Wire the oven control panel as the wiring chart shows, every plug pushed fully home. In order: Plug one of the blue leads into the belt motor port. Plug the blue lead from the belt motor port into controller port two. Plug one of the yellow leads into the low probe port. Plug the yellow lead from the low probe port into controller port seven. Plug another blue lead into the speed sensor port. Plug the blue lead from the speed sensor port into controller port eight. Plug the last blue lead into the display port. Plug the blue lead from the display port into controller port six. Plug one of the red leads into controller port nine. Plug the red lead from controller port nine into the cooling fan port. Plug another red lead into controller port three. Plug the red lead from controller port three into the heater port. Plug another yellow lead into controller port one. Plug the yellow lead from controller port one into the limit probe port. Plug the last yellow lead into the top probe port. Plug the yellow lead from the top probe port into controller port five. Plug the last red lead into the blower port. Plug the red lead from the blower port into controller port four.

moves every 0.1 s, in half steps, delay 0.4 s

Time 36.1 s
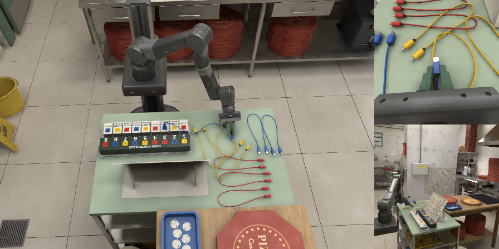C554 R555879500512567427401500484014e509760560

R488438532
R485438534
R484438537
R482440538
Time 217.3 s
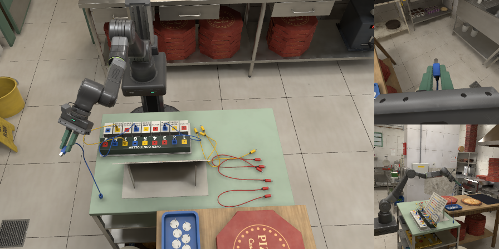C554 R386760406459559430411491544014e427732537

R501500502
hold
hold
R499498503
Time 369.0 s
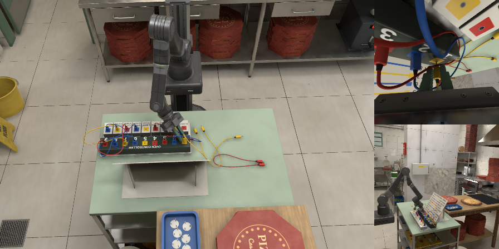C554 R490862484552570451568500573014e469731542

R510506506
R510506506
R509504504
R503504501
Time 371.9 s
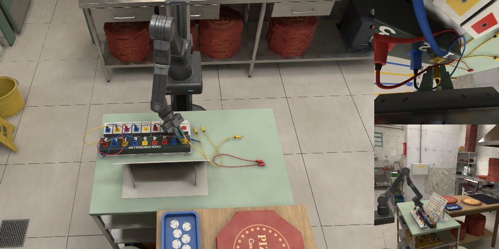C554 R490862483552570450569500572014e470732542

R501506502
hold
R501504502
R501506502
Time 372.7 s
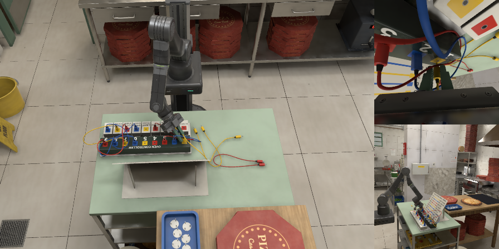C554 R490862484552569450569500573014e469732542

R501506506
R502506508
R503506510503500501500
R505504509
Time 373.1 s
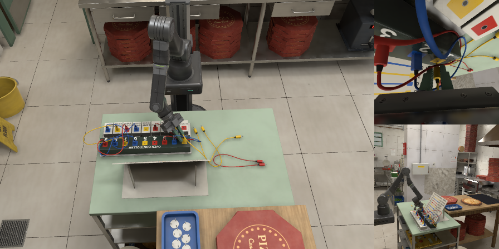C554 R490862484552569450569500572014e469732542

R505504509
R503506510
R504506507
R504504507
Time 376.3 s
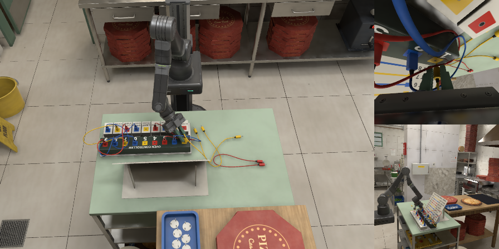C554 R492862484551570450569500572014e471732542

hold
R496504500
R498504501
R501504502501498502500
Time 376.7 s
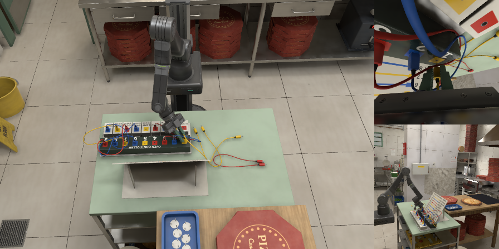C554 R492863483552570450569500572014e470732541

hold
R501506502501498502500
hold
R501508502
hold
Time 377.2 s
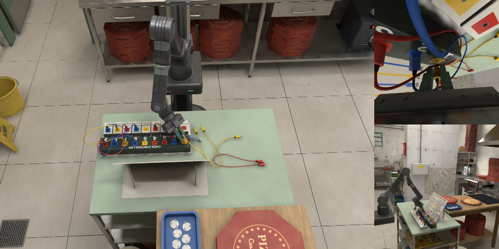C554 R491863483552570450569500572014e470732541

R501506502
R501506502
hold
R499506503
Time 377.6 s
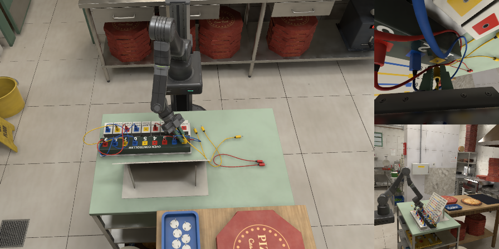C554 R491863483552569451568500573014e470732541

R497506502
hold
R497506502
R497504502501500502500
R495504503
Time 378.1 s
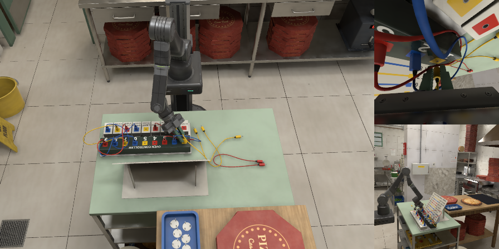C554 R491863483552569451568500573014e470732541

hold
R498504504
R496504505
R497504506
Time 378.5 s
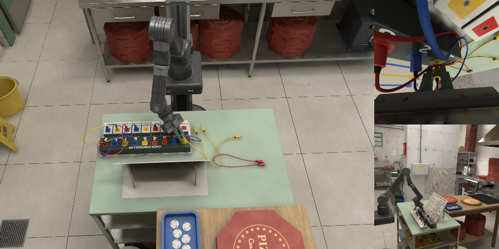C554 R491863483553570451568500573014e469733541

R497504506
R499504507
R498504508
R500504509
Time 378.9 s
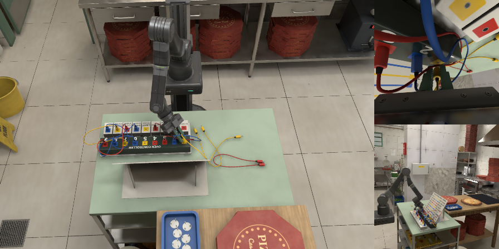C554 R490863484553570451568500573014e469733541

R500504509
hold
R501506506
R504506507
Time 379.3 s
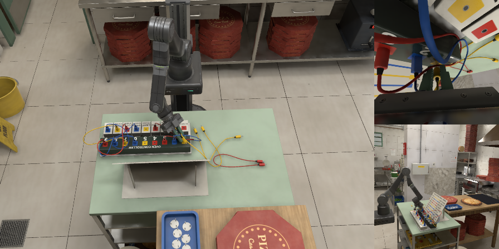C554 R490863484552569451568500573014e469732541

R505504509
R507504508
R507506508
R507506505
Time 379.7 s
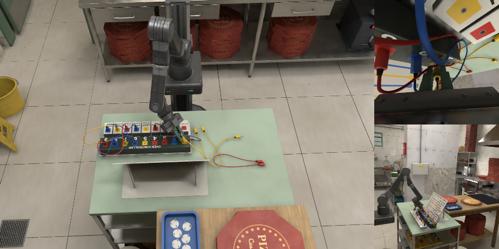C554 R490863485552569451568501573014e468732541

hold
R506504506
R507506505
R508506502
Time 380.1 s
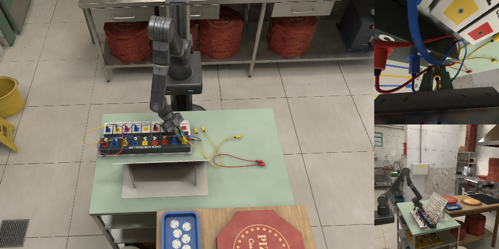C554 R490863485552569450568501573014e469732541

hold
R506506503
R508506502
R507506501
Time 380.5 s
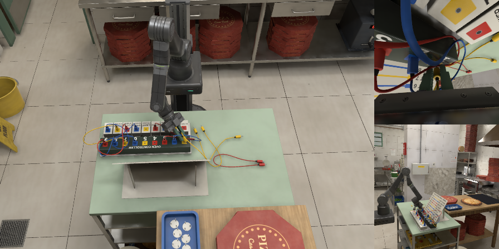C554 R491863486552569450568501573014e469732541

R506506499
R507506501
R506506499
hold
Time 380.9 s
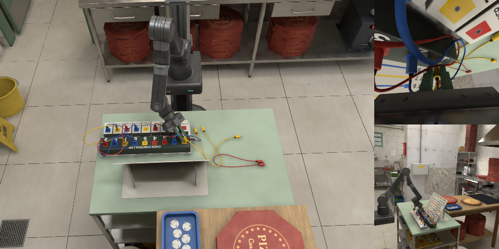C554 R492863486552569450568500573014e469732541

R505506497
hold
R503504498
R502506496
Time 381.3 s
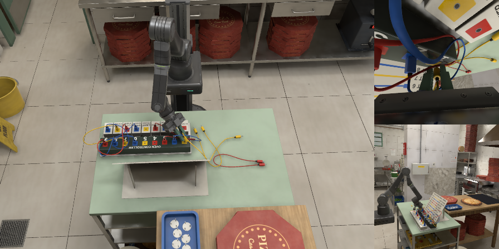C554 R492863485552570451568500573014e470732541

hold
R502506496
hold
R501504497
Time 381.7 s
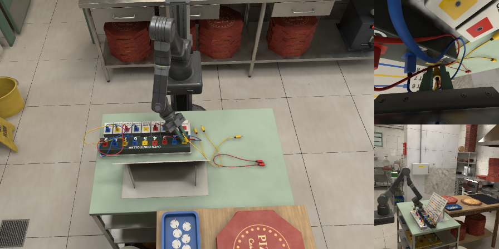C554 R492863485553570451568500573014e470732541

hold
hold
hold
R500490500498500501500
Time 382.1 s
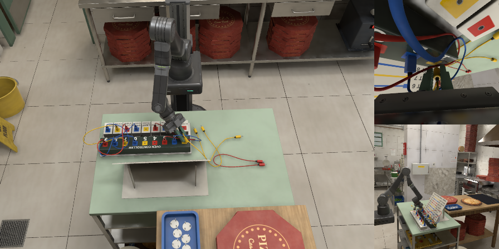C554 R493863484553570451568500573014e470733541

R500480500498500504500
R500466504498498508500
R499454510500494512500
R498440513499490514500
R498430513497488520500
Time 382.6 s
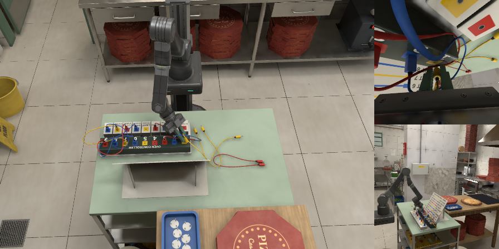C554 R493863484553570451568500573014e470732541

R499418514495484524500
R500408516492480527500
R500404512492478530500
R502406503490476531500
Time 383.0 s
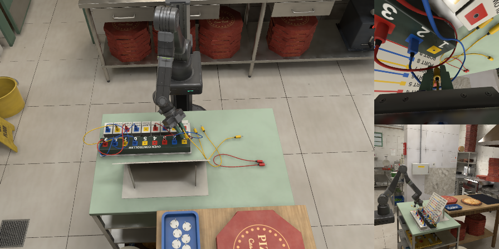C554 R492854485549573453564506576014e475725551

R511422482490474531500
R516446463494472531500
R513498454505472529500
R503548461517472530500
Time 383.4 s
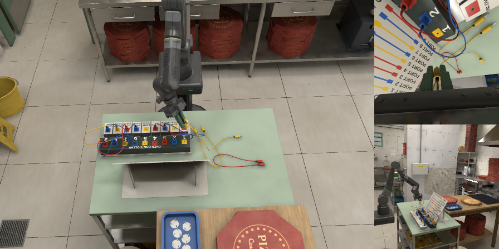C554 R492835488540580455550521584014e482715572

R491578484524474530500
R482582508526476529500
R481578520526478526500
R484572521524482523500
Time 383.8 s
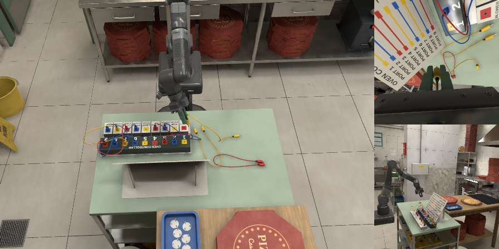C554 R494824482530587461526532591014e486714576

R488566516520488514500
R492560514516494507500
R493550511514498504500
R496540509510500501500
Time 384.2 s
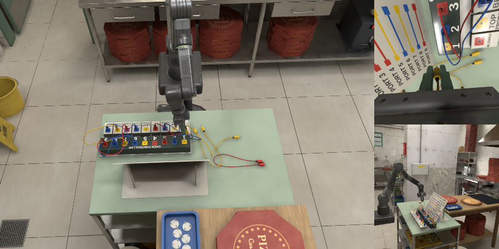C554 R491841481516597483503516599014e489721559

R498530505505500502500
R500522504503500501500
R499512503503500501500
hold
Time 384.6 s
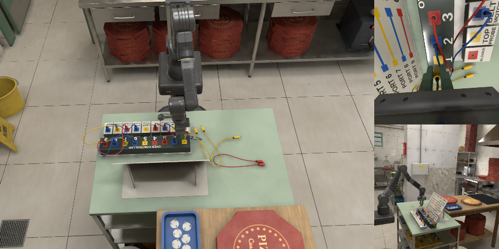C554 R489854484509600497496503600014e492727548

hold
hold
R501502502499500498500
R501506502
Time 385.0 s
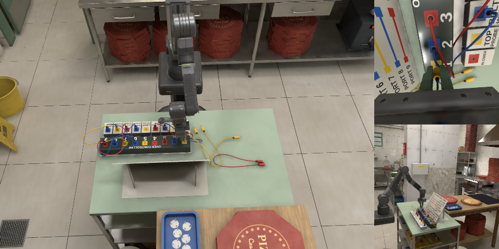C554 R489859484509600501496500600014e492730543

R499508503499500498500
R500508500
R500508500
R501510502
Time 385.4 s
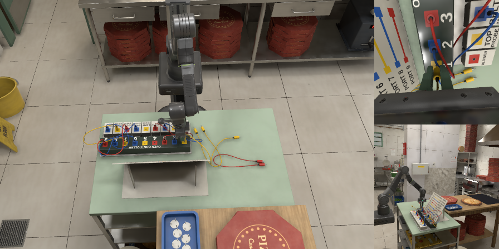C554 R489860484509600501496500600014e492730543

R499512503
R499514503
R499514503
R499516503
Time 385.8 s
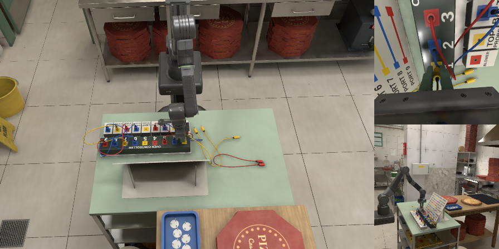C554 R489862484510600500496500600014e492731542

R499522503
R499524503
R499526503
R500500500500500500500
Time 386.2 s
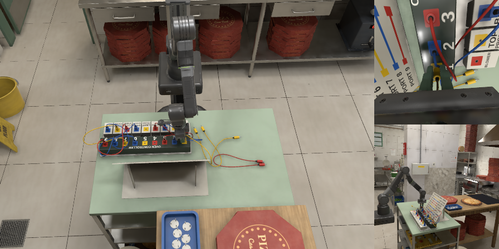C554 R489863484510599500496500600014e492732541

R501500502
hold
hold
hold
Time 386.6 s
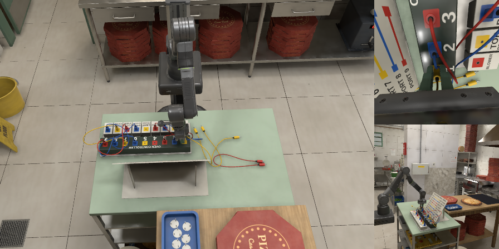C554 R489864484511599500496500600014e492732540

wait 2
R502502503
R502506503
R502510503
R502514503
R502518503501500502500
R502522503
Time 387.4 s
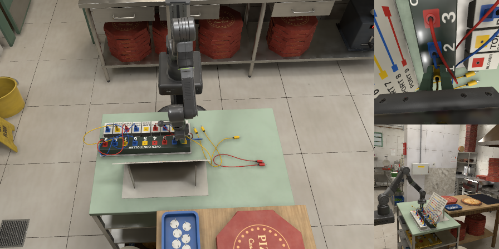C554 R489864484510599500496500600014e492732540

R502526503
R502528503
R502530503
R502530503
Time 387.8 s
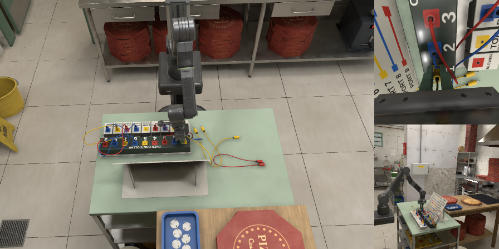C554 R489864484511599500496501600014e492732540

R502528503
hold
R500500500500500500500
R501500502
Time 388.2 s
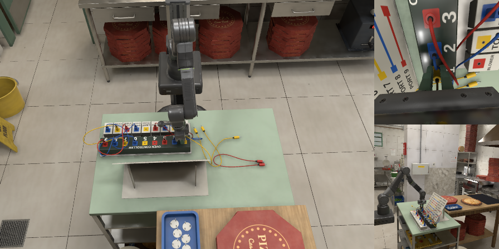C554 R489866484511599500496501600015e492733539

hold
hold
R501500502500500500500
hold
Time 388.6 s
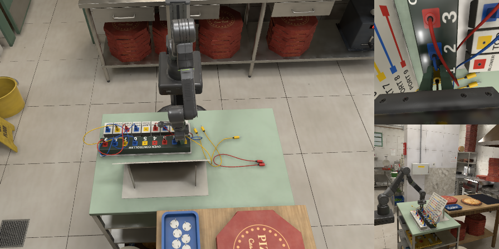C554 R489866484511599500496500600014e492733539

R501500502500500500511
hold
hold
hold
R499492503498500501500
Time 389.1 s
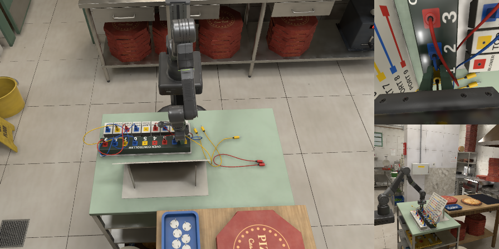C554 R489866484510599500496500600014e492733539

R498470504494500501500
R496446500490500499500
R495426498485502497500
R495414496482502496500
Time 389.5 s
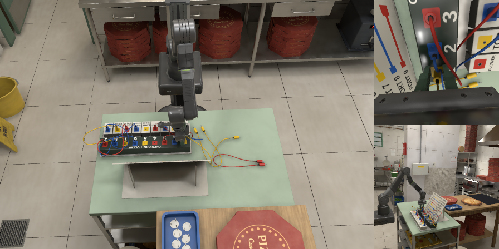C554 R489866484510599500496500600025e492733539

R495398496480500497500
R495386491476506495500
R497376490477522488500
R501372490481538479500
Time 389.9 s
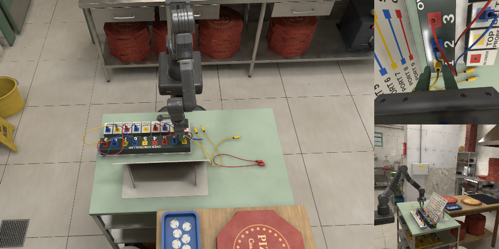C554 R488854483511599491497509600025e491727547

R506372490484546472500
R514376492487546468500
R529380498489546465500
R549388502495542459500
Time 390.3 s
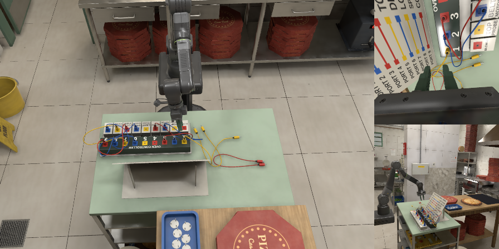C554 R488829481515595474509525596025e488717567

R580410515505536456500
R603438524513532454500
R616474531525528454500
R615506534535526457500
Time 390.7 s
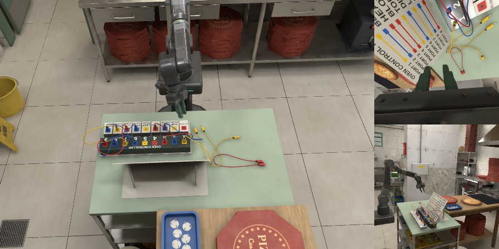C554 R492803480526587458548527584025e485712586

R606530532543526462500
R594544532546526467500
R583554529549528470500
R574562525551530473500
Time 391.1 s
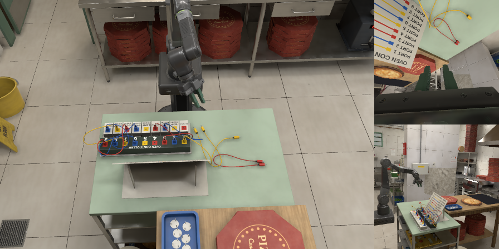C554 R514792485544581460571497571025e485710596

R563566522552530478500
R553568521553530479500
R546568520552532482500
R539570517551534485500
